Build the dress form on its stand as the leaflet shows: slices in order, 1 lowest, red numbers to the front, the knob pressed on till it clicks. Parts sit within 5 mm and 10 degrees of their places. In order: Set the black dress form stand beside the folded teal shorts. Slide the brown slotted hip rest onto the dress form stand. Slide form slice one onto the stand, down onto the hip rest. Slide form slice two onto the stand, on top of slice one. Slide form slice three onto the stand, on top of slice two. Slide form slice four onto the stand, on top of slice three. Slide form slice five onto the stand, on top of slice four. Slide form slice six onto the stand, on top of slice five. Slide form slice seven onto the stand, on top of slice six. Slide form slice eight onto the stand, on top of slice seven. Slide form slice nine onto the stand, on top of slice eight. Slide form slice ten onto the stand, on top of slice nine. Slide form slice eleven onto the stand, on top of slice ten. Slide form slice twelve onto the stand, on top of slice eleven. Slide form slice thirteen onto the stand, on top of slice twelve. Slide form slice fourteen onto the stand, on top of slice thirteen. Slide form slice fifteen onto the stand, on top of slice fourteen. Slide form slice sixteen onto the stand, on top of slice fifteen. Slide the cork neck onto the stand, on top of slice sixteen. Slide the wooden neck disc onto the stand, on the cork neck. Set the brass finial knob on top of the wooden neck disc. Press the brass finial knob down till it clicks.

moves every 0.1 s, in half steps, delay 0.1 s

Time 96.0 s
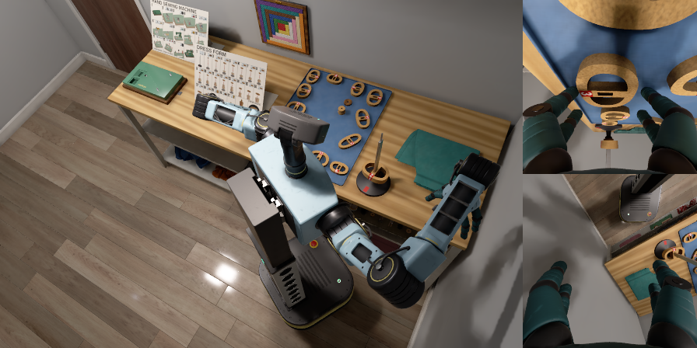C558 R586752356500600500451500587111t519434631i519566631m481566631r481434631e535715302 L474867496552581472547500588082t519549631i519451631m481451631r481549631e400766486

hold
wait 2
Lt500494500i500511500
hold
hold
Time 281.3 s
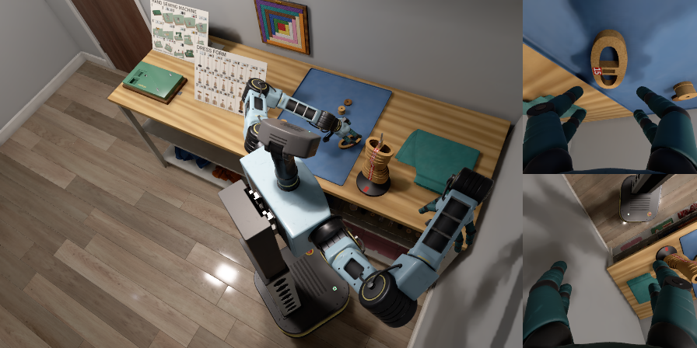C558 R580753347500600500451500587111t519434631i519566631m481566631r481434631e529715293 L542856506553581526457500590071t519543632i519456631m481456631r481543631e446777507

L503546498t500495500i500509500m500509500r500491500
L502550499t500501500i500497500m500497500r500503500
L499548498
L499542498e507528493
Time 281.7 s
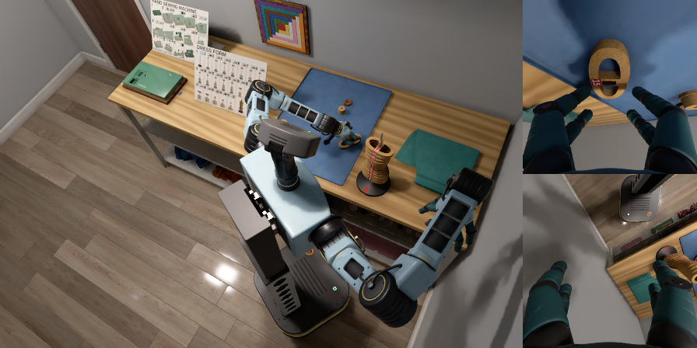C558 R580753347500600500451500587111t519434631i519566631m481566631r481434631e529715293 L542863506553581525457500591058t519539632i519464631m481464631r481535631e448780507

L497528499
hold
hold
hold
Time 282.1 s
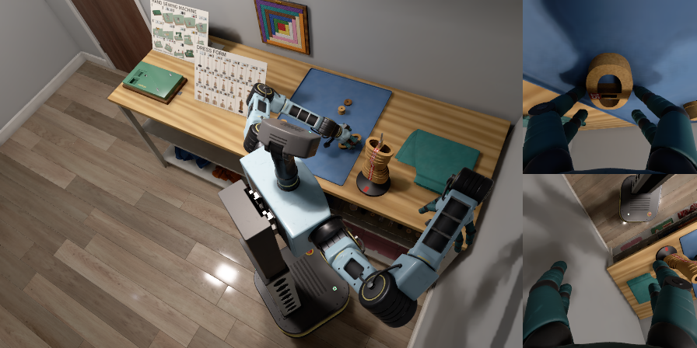C558 R580752347500600500451500587111t519434631i519566631m481566631r481434631e529715293 L542868506553581525457500590065t519541632i519459631m481459631r481540631e449784506

hold
Lt500493500i500508500
Lt500492500i500512500
hold
Lt499493499
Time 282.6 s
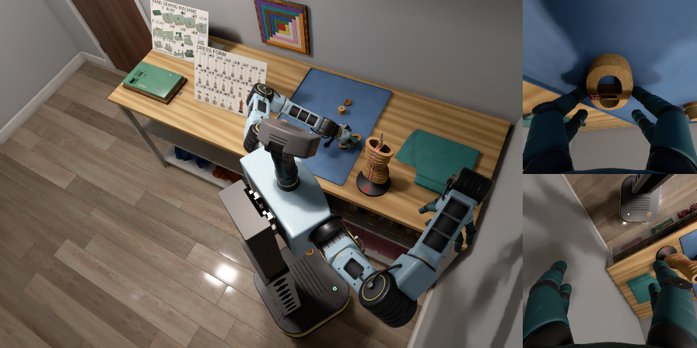C558 R580753347500600500451500587111t519434631i519566631m481566631r481434631e529715293 L542868505553581525457500590052t519535632i519466631m481459631r481541631e449784506

Lt499492498i500508499
Lt499491498i500512498
Lt500491498i500516497
Li500520496
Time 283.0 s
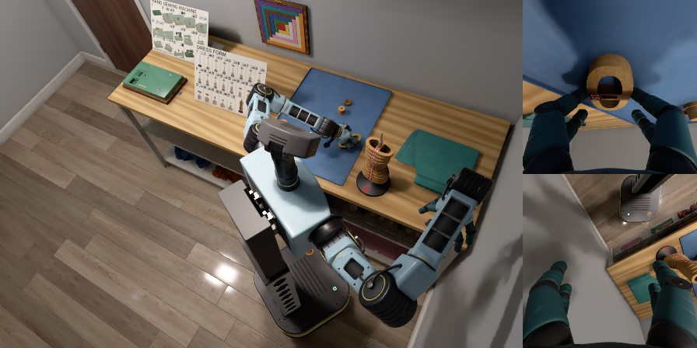C558 R580753347500600500451500587111t519434631i519566631m481566631r481434631e529715293 L542868506553581525457500590049t518532631i519467632m481459631r481541631e449784506

Lt501492499
Lt502492500
hold
hold
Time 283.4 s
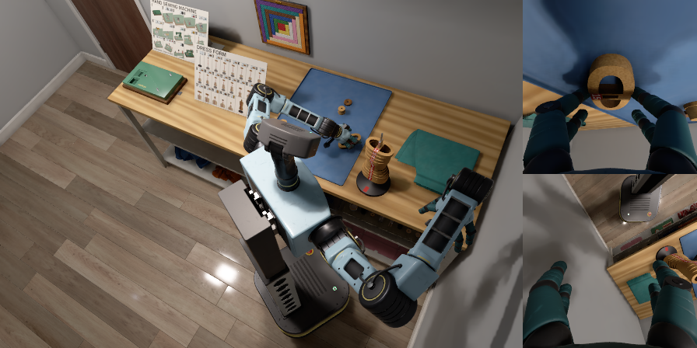C558 R580753347500600500451500587111t519434631i519566631m481566631r481434631e529715293 L542868505553581525457500590049t519534631i519469632m481459631r481541631e449784506

L497476499
L499452498
L500418496500504500500
L502396489500510500500
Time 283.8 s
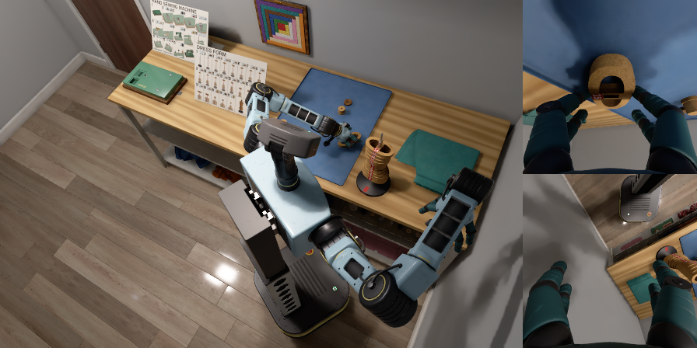C558 R580753347500600500451500587111t519434631i519566631m481566631r481434631e529715293 L542864505553581525457500591049t520534632i519469632m481459631r481541631e448782506

L505380478500522500500
L510372467500534500500
L513366461500542500500
L513364458499544498500
